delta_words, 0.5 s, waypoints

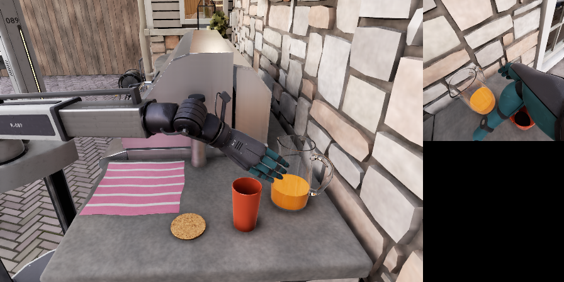R 134 356 611, 49 60 63, 70 16 -70, 93, tips 15 -28 113, 21 120 108, 4 122 111, -13 123 108, -29 117 86. Camera 564, 0 46 89, 100 1 0

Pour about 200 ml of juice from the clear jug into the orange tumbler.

R right 63 down 29 away 5 tipnear 2 ccw 5 tipright 10i500500500m500500500r500500499l501500500
